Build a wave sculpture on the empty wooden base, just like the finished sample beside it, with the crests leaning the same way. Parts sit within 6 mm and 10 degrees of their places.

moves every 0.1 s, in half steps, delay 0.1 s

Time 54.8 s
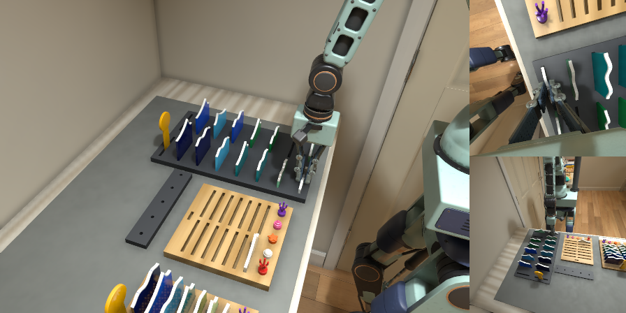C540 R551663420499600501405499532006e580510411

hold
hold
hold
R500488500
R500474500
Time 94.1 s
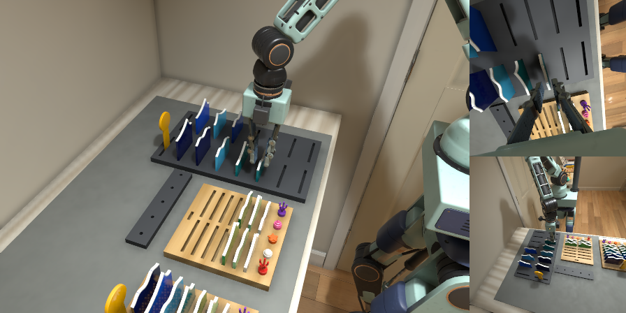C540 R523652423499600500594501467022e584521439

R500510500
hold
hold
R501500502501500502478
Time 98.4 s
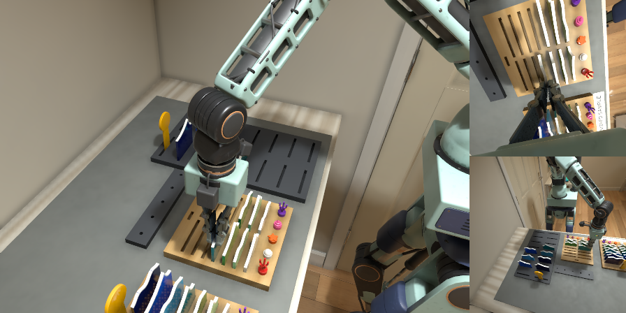C540 R498652363499600500595501467005e556533409

hold
hold
R500500500500500500510
R500500500500500500503
R500500500500500500506
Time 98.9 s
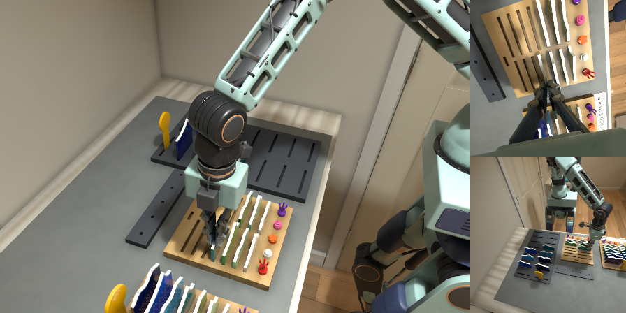C540 R498653363499600500595501467006e555533408

hold
R500498500
R500488500
R501476504
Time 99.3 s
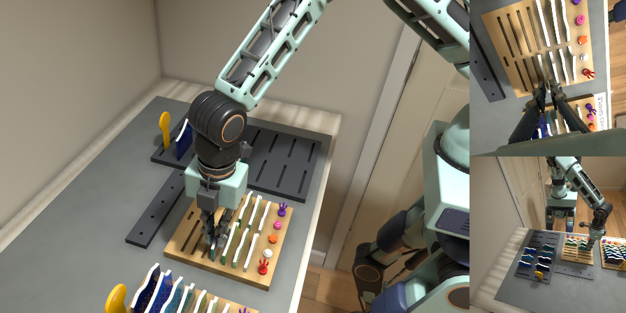C540 R498652363499600500595501467012e555533408

R503466514
R506460530
R510466549e527480537
R513474570499500498510
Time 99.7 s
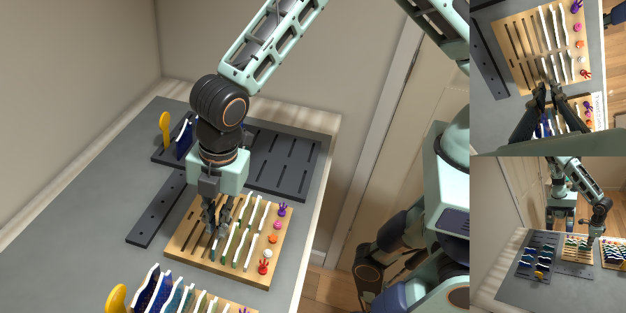C540 R499646366499600500595501467012e559529411

R516488585
R517494596
R520500599
R521502601
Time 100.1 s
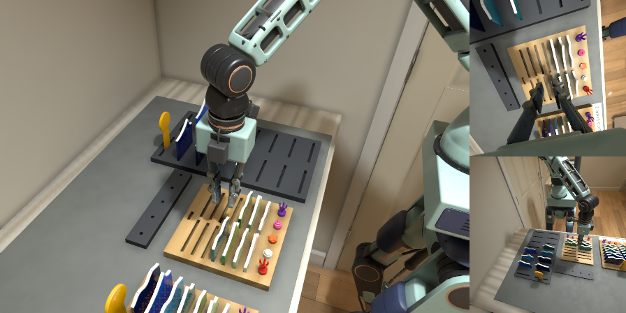C540 R502642384499600500595501467022e566525421

R520504599
R518502597
R518502599e536498545
R519502601e537500547
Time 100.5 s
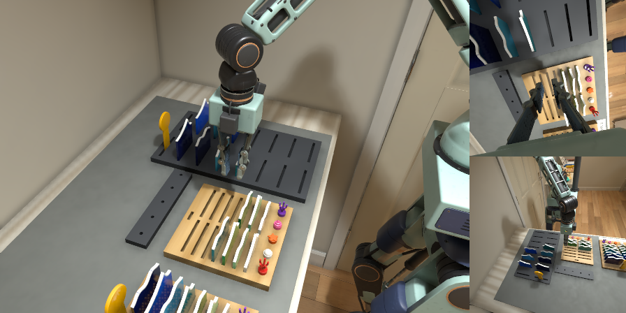C540 R507643405499600500595501468022e574523431

R519502595e533502542
R517504589e531502536
R513508571e522506528
R509512552
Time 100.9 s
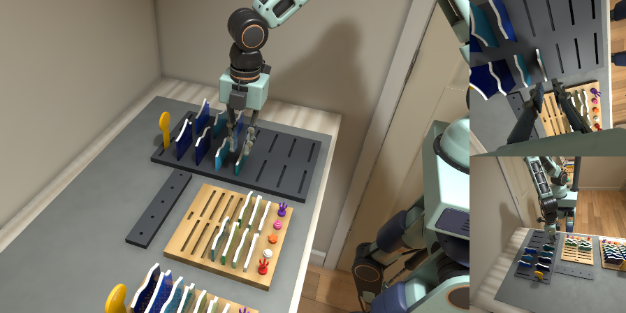C540 R511643426499600500595500467022e582523440

R505516528
R503516509
R501510502
R500504500
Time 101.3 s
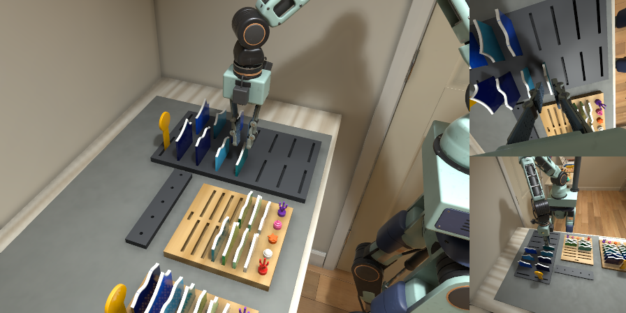C540 R513646434500600500595500467022e583525444

hold
hold
hold
hold
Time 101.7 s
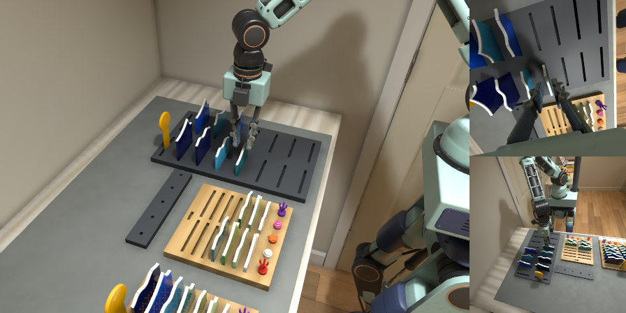C540 R513647434500600500595500467022e583525444

hold
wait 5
R500514500
R500528500
R500532500
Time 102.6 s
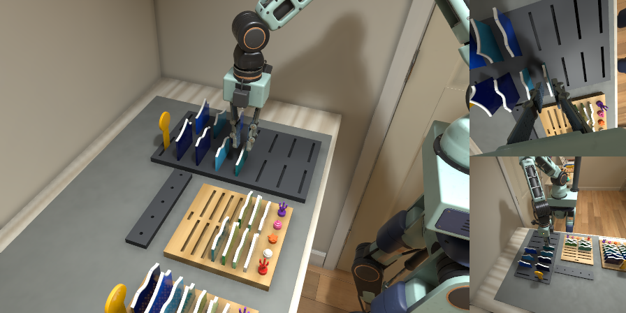C540 R513649434500600500595500467022e583526444

R500526500
R500514500
R500504500
hold
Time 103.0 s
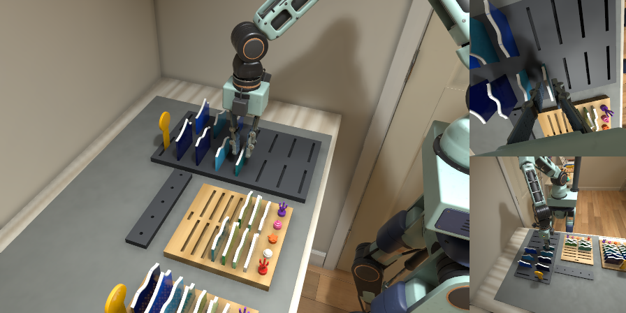C540 R512653434500600500595500467022e580528445

R500500500500500500478
hold
hold
hold
hold
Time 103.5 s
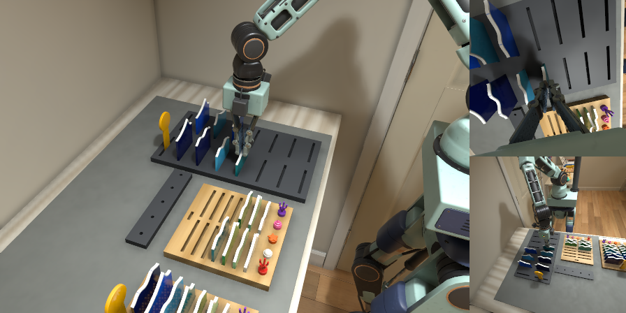C540 R512653434500600500595500467006e580528445

hold
hold
hold
R500486500
R500470500
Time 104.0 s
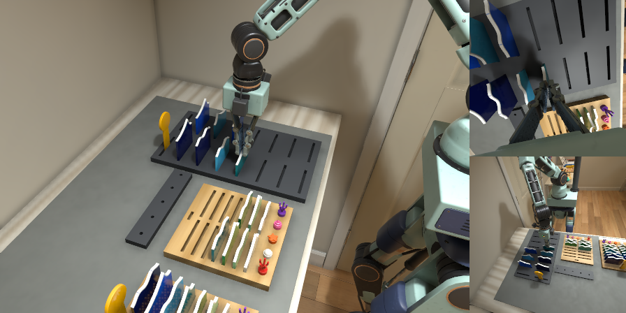C540 R513653434500600500595500467005e580528445

R501454496
R499446492
R499450477500500500500
R496460461
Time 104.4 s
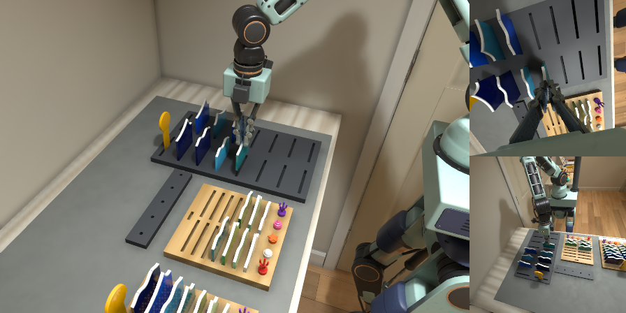C540 R512643432499600500595501467005e584524442

R495472441
R492482425e487490473
R491496410e477496470
R492504399e468498462
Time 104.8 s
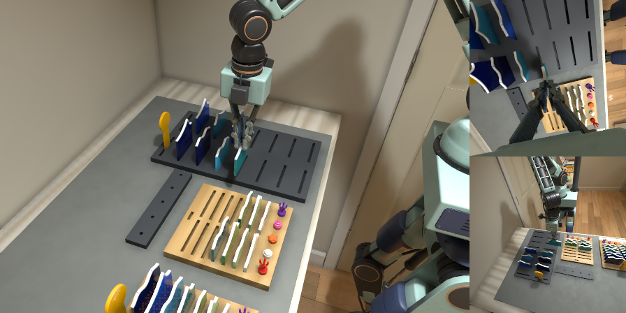C540 R511638418499600500595501467005e583520437

R492510399e466502461
R493516408e465506463
R493528427e463514472
R494534451
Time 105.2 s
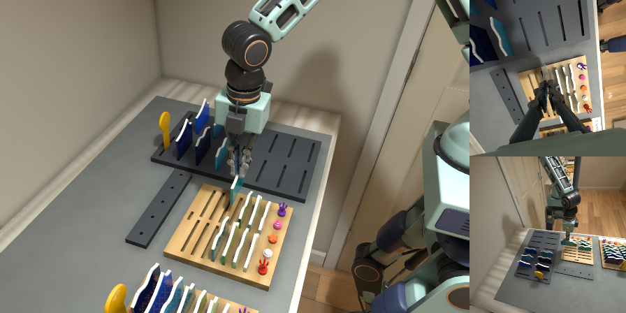C540 R509641397499600500595501468005e576520428

R498532475
R501526491
R502514499
hold
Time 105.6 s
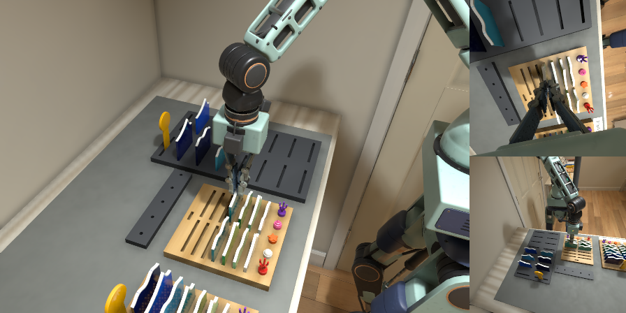C540 R509647393499600500595501467005e570523426

hold
R498502501
R498506501
R500510500
R500514500
